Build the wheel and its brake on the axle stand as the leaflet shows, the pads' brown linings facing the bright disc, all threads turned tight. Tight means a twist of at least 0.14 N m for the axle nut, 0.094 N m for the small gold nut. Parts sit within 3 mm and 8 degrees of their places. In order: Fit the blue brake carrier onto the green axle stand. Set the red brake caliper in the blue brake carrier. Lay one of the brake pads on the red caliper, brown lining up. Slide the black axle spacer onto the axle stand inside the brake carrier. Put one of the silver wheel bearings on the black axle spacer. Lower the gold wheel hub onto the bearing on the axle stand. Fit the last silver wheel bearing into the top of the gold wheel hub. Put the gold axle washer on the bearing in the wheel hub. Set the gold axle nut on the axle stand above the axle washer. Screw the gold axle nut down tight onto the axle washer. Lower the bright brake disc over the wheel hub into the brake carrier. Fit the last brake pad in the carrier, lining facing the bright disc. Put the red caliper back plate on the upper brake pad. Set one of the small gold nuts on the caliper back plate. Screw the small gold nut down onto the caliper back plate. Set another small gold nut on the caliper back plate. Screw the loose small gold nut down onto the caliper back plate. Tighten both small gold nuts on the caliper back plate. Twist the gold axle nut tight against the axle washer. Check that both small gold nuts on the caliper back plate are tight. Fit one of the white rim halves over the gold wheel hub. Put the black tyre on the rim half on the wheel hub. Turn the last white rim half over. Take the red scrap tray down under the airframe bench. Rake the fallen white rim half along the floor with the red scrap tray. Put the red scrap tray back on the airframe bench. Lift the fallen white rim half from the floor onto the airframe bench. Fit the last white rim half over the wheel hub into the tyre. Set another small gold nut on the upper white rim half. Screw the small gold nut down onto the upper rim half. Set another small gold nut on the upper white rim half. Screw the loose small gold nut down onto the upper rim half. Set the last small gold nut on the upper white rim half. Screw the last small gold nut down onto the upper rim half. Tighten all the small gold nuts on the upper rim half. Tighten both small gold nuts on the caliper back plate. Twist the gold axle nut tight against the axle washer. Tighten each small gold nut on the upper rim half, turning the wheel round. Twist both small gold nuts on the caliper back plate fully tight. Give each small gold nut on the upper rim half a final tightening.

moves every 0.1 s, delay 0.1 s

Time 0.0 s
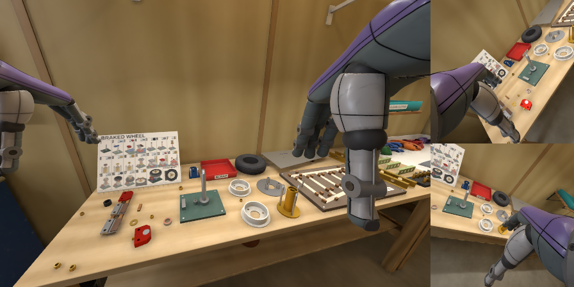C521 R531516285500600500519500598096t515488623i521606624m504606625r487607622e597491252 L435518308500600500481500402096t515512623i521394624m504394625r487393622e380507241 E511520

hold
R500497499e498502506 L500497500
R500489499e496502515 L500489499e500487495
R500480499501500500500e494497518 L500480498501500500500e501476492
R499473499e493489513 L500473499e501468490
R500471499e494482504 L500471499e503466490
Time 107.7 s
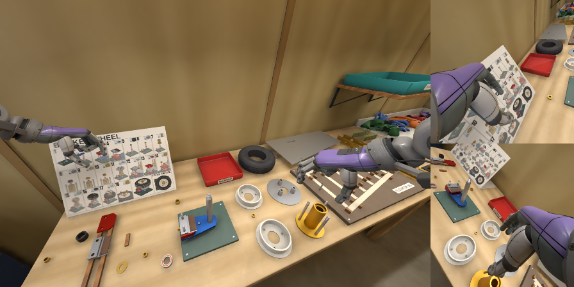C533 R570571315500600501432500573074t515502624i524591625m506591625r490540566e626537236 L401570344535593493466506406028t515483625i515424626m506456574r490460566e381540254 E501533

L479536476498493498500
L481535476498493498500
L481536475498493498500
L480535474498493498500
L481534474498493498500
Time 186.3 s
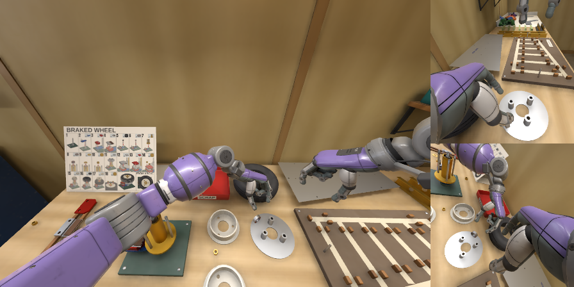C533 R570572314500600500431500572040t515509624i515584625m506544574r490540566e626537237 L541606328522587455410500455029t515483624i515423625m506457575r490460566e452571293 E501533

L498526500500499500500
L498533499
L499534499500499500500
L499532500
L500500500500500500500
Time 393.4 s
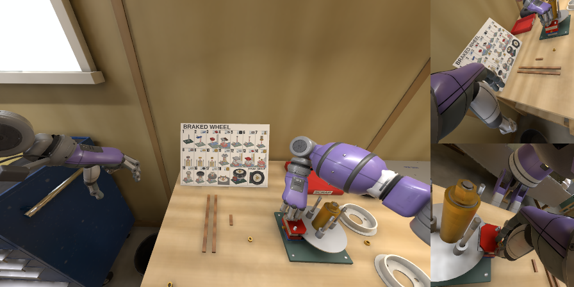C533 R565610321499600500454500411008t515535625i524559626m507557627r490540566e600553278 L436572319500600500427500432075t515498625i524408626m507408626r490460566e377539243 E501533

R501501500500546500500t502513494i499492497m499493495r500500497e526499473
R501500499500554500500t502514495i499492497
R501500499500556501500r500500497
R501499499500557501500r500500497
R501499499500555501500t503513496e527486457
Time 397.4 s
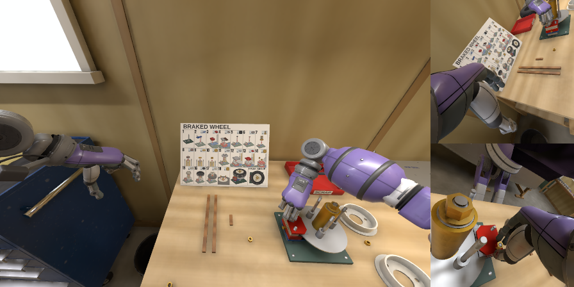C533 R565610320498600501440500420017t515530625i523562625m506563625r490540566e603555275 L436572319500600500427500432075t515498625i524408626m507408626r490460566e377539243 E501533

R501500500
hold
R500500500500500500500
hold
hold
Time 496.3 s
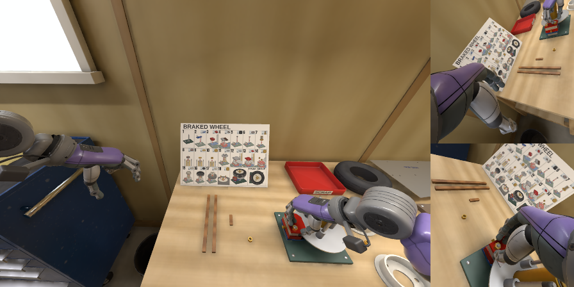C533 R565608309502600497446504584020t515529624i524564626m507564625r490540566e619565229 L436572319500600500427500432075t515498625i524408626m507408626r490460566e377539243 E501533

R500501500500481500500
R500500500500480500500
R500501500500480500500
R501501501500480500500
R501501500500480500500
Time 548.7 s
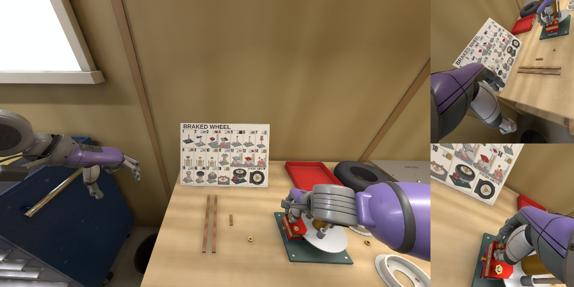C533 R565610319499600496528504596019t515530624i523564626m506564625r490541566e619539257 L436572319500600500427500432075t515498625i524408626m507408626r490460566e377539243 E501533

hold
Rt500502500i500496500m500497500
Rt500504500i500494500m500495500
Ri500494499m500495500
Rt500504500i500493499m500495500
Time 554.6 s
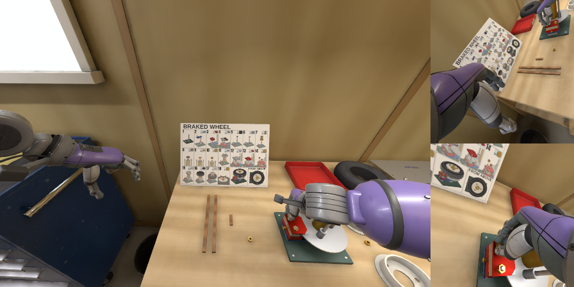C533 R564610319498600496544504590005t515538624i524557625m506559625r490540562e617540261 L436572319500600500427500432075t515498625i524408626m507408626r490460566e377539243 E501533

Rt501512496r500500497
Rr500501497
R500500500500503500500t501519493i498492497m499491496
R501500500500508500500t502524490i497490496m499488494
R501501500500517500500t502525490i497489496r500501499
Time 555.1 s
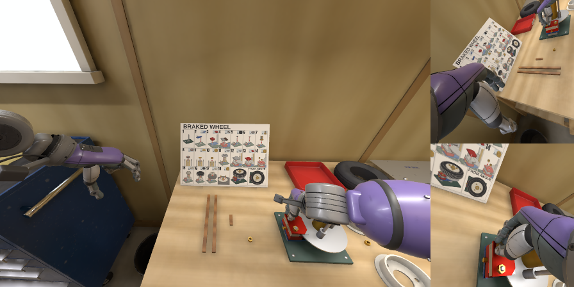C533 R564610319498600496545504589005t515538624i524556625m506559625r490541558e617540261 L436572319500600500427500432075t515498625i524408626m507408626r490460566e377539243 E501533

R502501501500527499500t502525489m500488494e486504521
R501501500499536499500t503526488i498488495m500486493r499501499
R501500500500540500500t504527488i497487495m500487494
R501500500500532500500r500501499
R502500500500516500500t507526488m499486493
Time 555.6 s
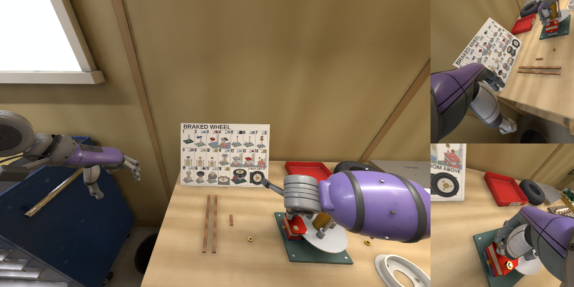C533 R564610319497600498583504556002t512540624i525555625m506559625r489543556e610543272 L436572319500600500427500432075t515498625i524408626m507408626r490460566e377539243 E501533

R502501499m499485493
hold
R502500499499500499500
Rt510526488
hold
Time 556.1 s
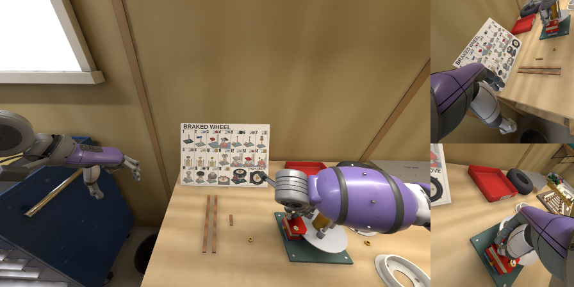C533 R564610320497600498590504544001t511540624i524554625m505559625r490543556e607545274 L436572319500600500427500432075t515498625i524408626m507408626r490460566e377539243 E501533

hold
Rt505514495i498494497m500493496
Rt499500500i500499500m500501500
Rt499499500i500501500
Rt500499500i500501500m500502501
Rt500499499i500502499m500502500
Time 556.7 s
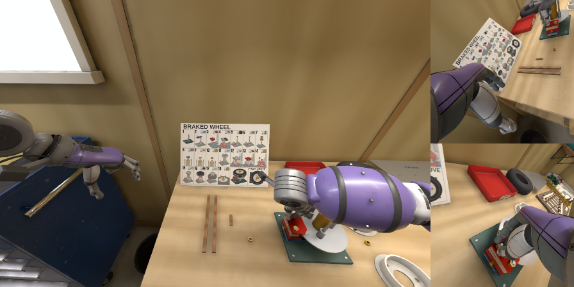C533 R564610320497600498590504543005t511537624i525555625m505559625r490543556e607545274 L436572319500600500427500432075t515498625i524408626m507408626r490460566e377539243 E501533

R502501499t500499500i499503500m500503500
Rt502493500i500507500m500506500r500498504
Rt504492500i500507500m501503500r500499505
Ri499506500r500499505
Rt502498500i499502501r500499505
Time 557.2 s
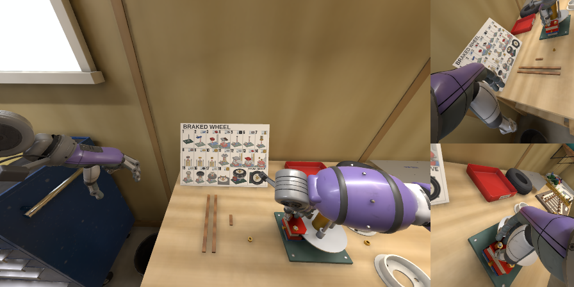C533 R565610319497600498590504543019t514530624i524564625m506564625r490542560e607545274 L436572319500600500427500432075t515498625i524408626m507408626r490460566e377539243 E501533

Rr500499505
Ri500499500r500499504
hold
hold
R500500500500480501500i500499500m501500500e511492489
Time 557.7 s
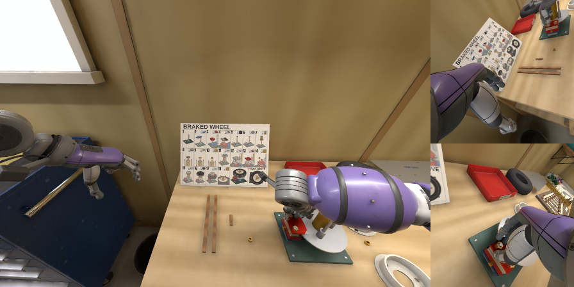C533 R565610319497600498590504544020t515529624i524565625m506564625r490540566e607545274 L436572319500600500427500432075t515498625i524408626m507408626r490460566e377539243 E501533

R500500500500460501500
R501500499500450501500
R501500499500449501500e526487462
R500500500501449501500m500501500
R500500500501450501500m499501500
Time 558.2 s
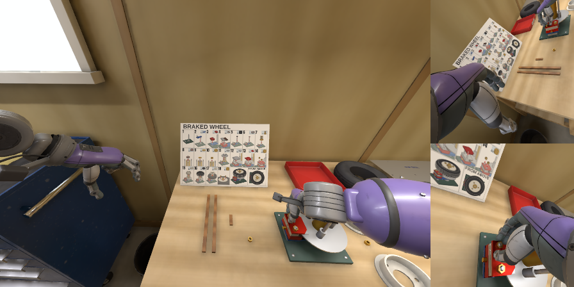C533 R565610319498600495539505592019t515529624i524564625m507563625r490540566e617540262 L436572319500600500427500432075t515498625i524408626m507408626r490460566e377539243 E501533

R500500500500451500500
R501499500500454501500
R501499501501470501500m500501501
R501499501501488501500
hold
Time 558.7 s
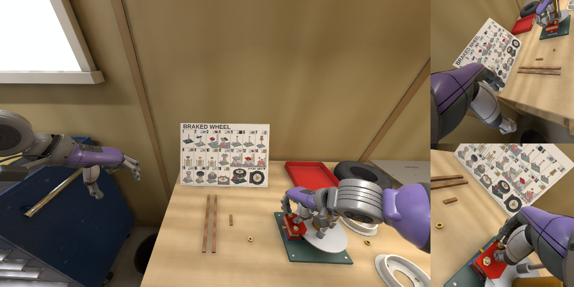C533 R565610319501600496469504595020t515529624i524564626m506564625r490540566e623536249 L436572319500600500427500432075t515498625i524408626m507408626r490460566e377539243 E501533

hold
R501500501
hold
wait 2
R500500500t500505500i500495500m500494500
hold
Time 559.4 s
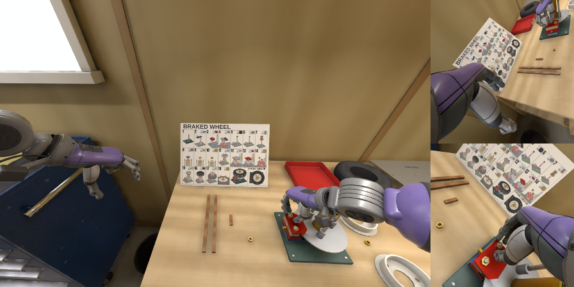C533 R565610320501600496469504595020t515529624i524564626m506564626r490540566e623536248 L436572319500600500427500432075t515498625i524408626m507408626r490460566e377539243 E501533

Ri500494500m500494500
Rt500504500m500494500
Rt500504500i500499499m500494499
Rt500502500m500494499
Rt501503499i499495499m500498499
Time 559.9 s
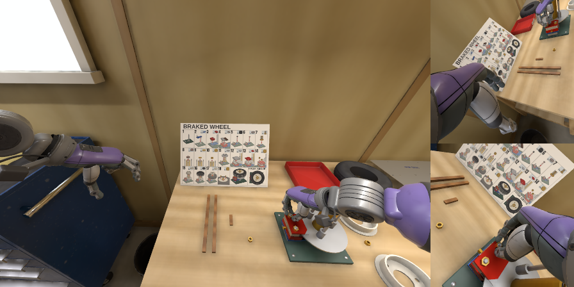C533 R565610320501600496469504595007t515535625i524559626m506555626r490540566e623536248 L436572319500600500427500432075t515498625i524408626m507408626r490460566e377539243 E501533

Rt501508497i499492498m500498498r500500498
Rt501510497m500497498r500500497
Ri498493498m500496498r500500497
Rr500500497
Ri498493498r500500497
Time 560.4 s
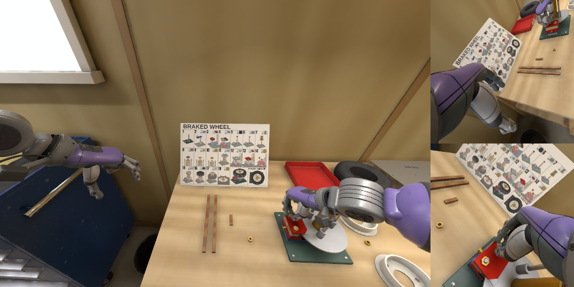C533 R565610320501600496469504595005t515536624i524558626m506554625r490540563e623536248 L436572319500600500427500432075t515498625i524408626m507408626r490460566e377539243 E501533

Rt501510497r500500497
hold
Rr500501497
R500500500501503500500t501516494i498490496m499493497
R500500500501508500500t502522491i497487495m499490495
R499500500500517500500t502523491i497487495r500501499e497500508
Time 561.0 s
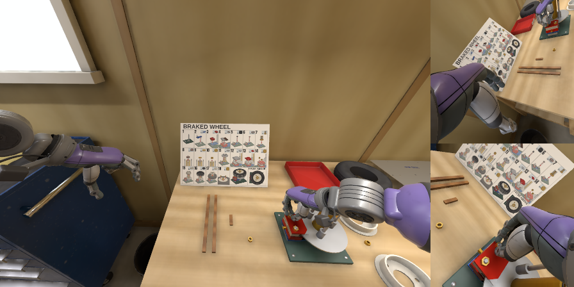C533 R565610320501600496471504596004t515536624i524557626m506554625r490541558e623536248 L436572319500600500427500432075t515498625i524408626m507408626r490460566e377539243 E501533

R499500501499528500500t503523490i497486495r500501499
R499500500500535500500m500490495r500501499
R499500500500540500500t505526488i497485494m499488494r500501499
R499500500500532500500m499487493
R500501500500517500500t506524489m499486492
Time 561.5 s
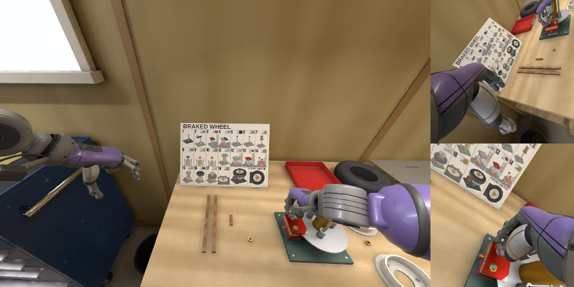C533 R565610320499600497520503598002t513539623i525556626m506555626r490543556e620538255 L436571318500600500427500432075t515498625i524408626m507408626r490460566e377538243 E501533

R500503500t505519492
hold
hold
Rt505516493i497494497m500488494r500500501
Rt504504498i498501500m501496497r500498504
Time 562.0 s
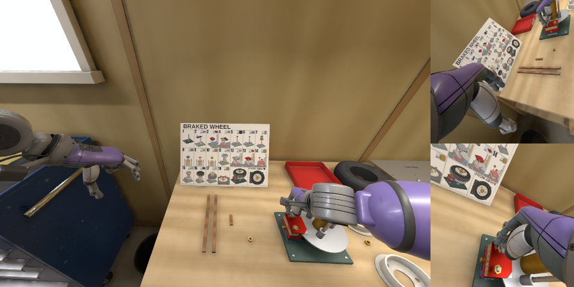C533 R565609320498600498534503594000t512544622i524550624m504554625r490543556e619539258 L436571318500600500427500432075t515498625i524408626m507408626r490460566e377538243 E501533

Rt503490502i499510501m501506499r500497507
Rt503485503i500512501m502512501r500499505
R501504501t502484503i500511501m502512501r500499506
Ri499511502m502512503
Rt500497501i499504501m501504501
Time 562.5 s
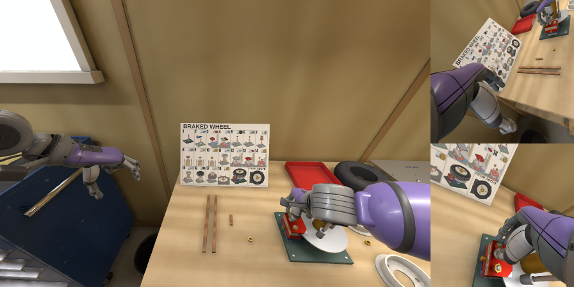C533 R565610320498600497534503594018t515530624i524563625m506564625r490540564e619539258 L436571318500600500427500432075t515498625i524408626m507408626r490460566e377538243 E501533

Rt500501500i499500500m500499500
Ri500498500
Rt500501500
hold
Ri500499500
hold
R500500500500494500500
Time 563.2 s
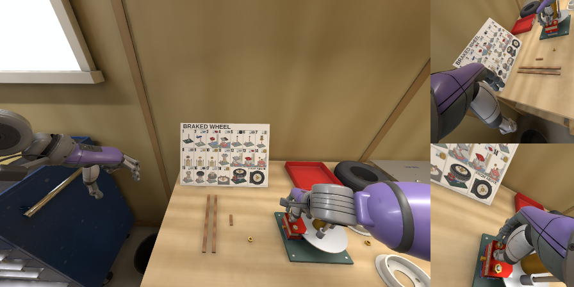C533 R565610320498600497534503594020t515530625i524564626m506564625r490540566e619539258 L436571318500600500427500432075t515498625i524408626m507408626r490460566e377538243 E501533

R501501500499483500500
R501501500499474500500e508492484
R501501500500472500500
R501500500501477500500
hold
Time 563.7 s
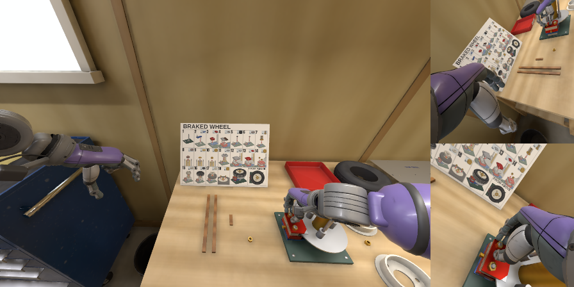C533 R565610320500600496503504600019t515530625i523564626m506564625r490540566e621537253 L436571318500600500427500432075t515498625i524408626m507408626r490460566e377538243 E501533

R500500500500497500500
hold
hold
Rt500505500i500494500m500495500
hold
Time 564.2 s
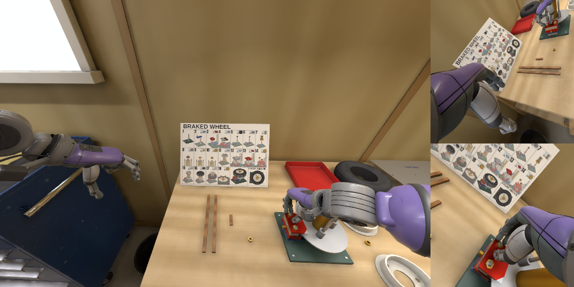C533 R565610320500600496493504600019t515530625i523564626m506564625r490540566e622536251 L436572318500600500427500432075t515498625i524408626m507408626r490460566e377538243 E501533

Rt500505500i500496500m500498500
Rt500505500i500500499m500501499
Rt500501499i500497499m500498499
Rt500506498i499494499m500496499r500500499
Rt501510496i499490498m500493498r500500497
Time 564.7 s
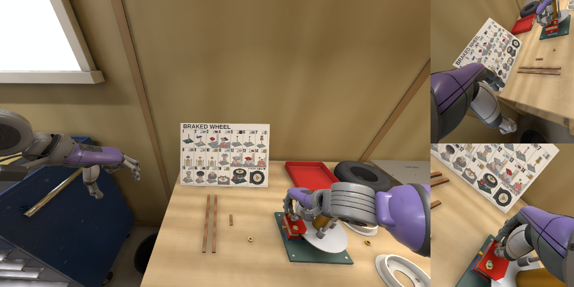C533 R565610320500600496493504600011t515535625i524562626m506561625r490540566e622536251 L436572318500600500427500432075t515498625i524408626m507408626r490460566e377538243 E501533

Rt501514495i498489496m500494497
Rt501512496i498490496m500496498r500500497
Rt501512496i498489496r500500497
Rm500499500r500500497
Rt501513496r500500497
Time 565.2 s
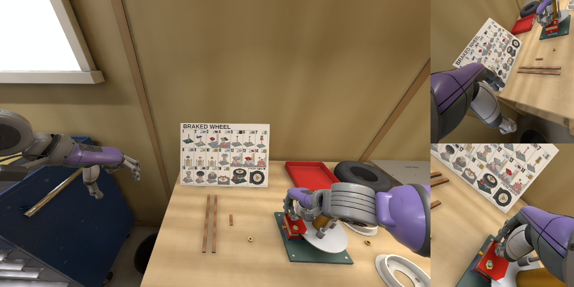C533 R565610320500600497494503600006t515537624i524561626m506554623r490540562e622536251 L436572318500600500427500432075t515498625i524408626m507408626r490460566e377538243 E501533

Rr500501497
hold
hold
R499501500r500501498
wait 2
R499501500499505500500t502520492i497485495m499495498r500501500
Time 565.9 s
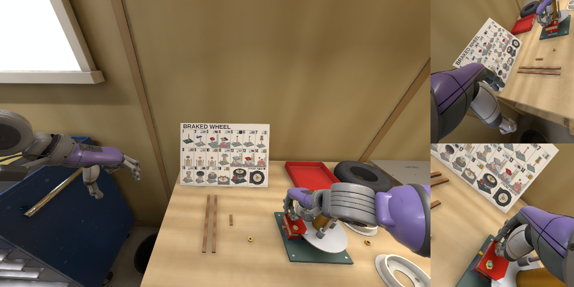C533 R565610320500600497494503600006t515537624i524561626m506555623r490542556e622536251 L436571318500600500427500432075t515498625i524408626m507408626r490460566e377538243 E501533

R499501500499512500500t503525489i497482493m499493497
R499501500500522500500
R499501500500531500500t504526489i496481493m500493497
R499501501500538500500r500501499e485506529
R498500501500538500500t506524489
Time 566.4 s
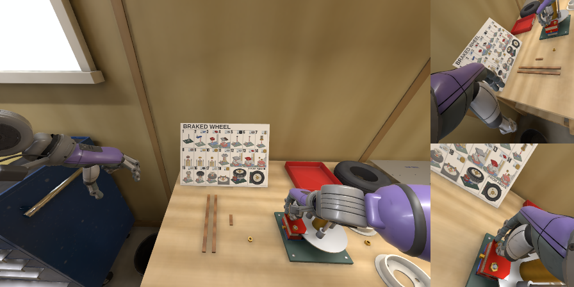C533 R565610319499600496523504597002t513539623i525559626m505552622r490543556e620538256 L436571318500600500427500432075t515498625i524408626m507408626r490460566e377538243 E501533

R499500502500525499500t507524489m500499500
Rt509523489i496481492
R499501501500502500500
hold
R499501502
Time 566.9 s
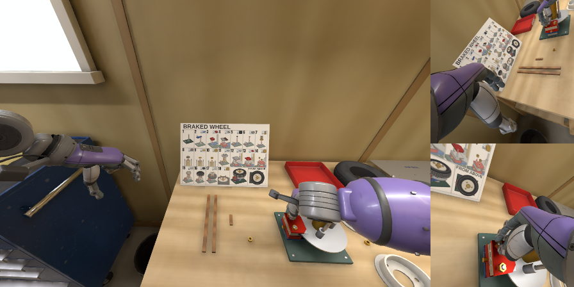C533 R565610319498600497556503583000t511542622i525559626m505549621r490544555e615540264 L436572319500600500427500432075t515498625i524408626m507408626r490460566e377539243 E501533

Rt508516494i496485494
Rt503505499i498495499m500499500
Rt500499500i500501500m500501500
Rt500499500i500502500m500502500
Rt501499500i500502500m500503501
Rt501498500i500503500m500504501
Rt502494500i500506499m500509502r500499502
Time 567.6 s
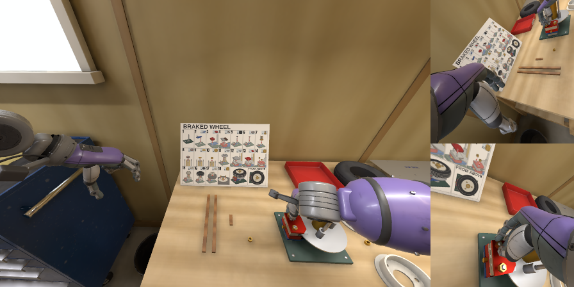C533 R565610319498600497556504583001t510539623i525561626m505549621r490544555e615540264 L436572319500600500427500432075t515498625i524408626m507408626r490460566e377539243 E501533

Rt504492501i499504499m501514504r500499505
Rt504493501i499501499m501516505r500499505
Ri499499500m501514504r500499505
Rt501498501m501504502r500499505
Rr500499504
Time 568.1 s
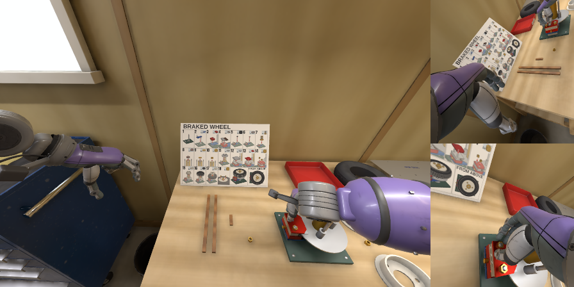C533 R565610320498600497556504583019t514531624i524565625m506565625r490542561e615540264 L436572319500600500427500432075t515498625i524408626m507408626r490460566e377539243 E501533

Rm500499501r500499503
hold
hold
R500501500499485500500m500499500
R500501499499469500500
R500501499500461500500
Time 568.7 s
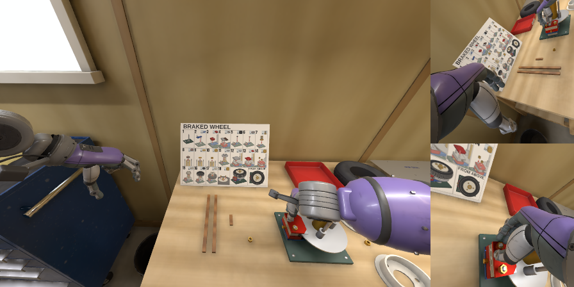C533 R565610320498600497550504587020t515530624i524564626m506564625r490541566e616540263 L436572319500600500427500432075t515498625i524408626m507408626r490460566e377539243 E501533

R500500500500460501500e514490473
R500500500500460501500m500501501
R501500501500462501500
R501500501501477501500
R501500501501490501500i500499500
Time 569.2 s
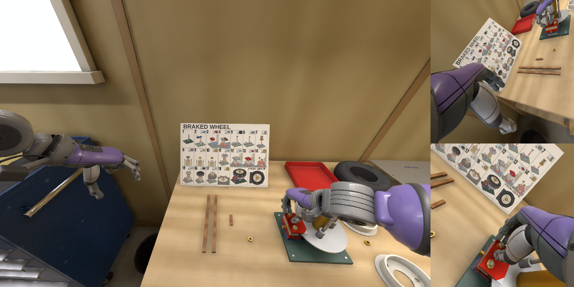C533 R565611320501600496483504598020t515530624i524564626m506564626r490541566e622536251 L436572319500600500427500432075t515498625i524408626m507408626r490460566e377539243 E501533

hold
hold
R500500500500503500500
R500500501500504500500
R500500501500503499500
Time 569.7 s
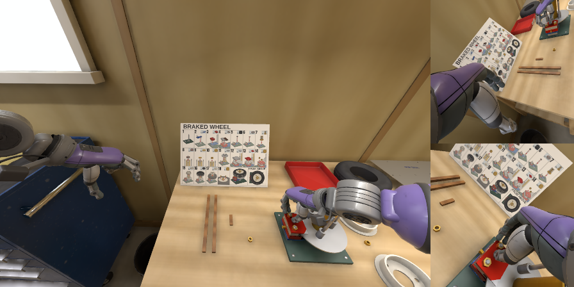C533 R565610320500600497476503597019t515530624i524563626m506564626r490541566e623536249 L436572319500600500427500432075t515498625i524408626m507408626r490460566e377539243 E501533

hold
R500499500500500500500
hold
R500500500
Rt500503500i500497500m500496500
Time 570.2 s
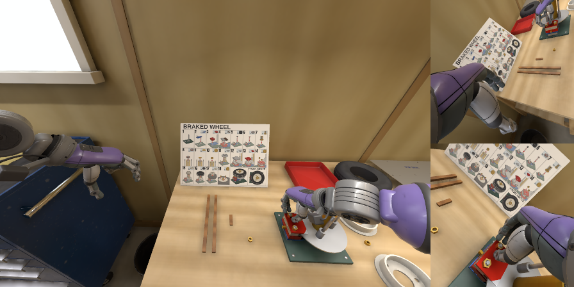C533 R565610320501600497478503597019t515530624i524563626m506564626r490541566e623536250 L436572319500600500427500432075t515498625i524408626m507408626r490460566e377539243 E501533

Rt500505500i500494500m500494500
Rt500505500i500494500m500494499
Rt500505500i500499499
Rt500501500i499497499
Rt501505498i499495498m500496498r500500499
Rt501510496i498492498m500493497r500500497
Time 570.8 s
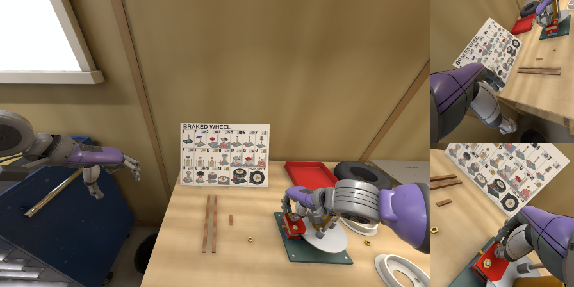C533 R565610320501600497478503597011t515534625i524561626m506560626r490541565e623536250 L436572319500600500427500432075t515498625i524408626m507408626r490460566e377539243 E501533

Rt502514495i498490497m499491496
Rr500500497
Rr500500497
Rr500500497
Rr500500497
Rr500501497
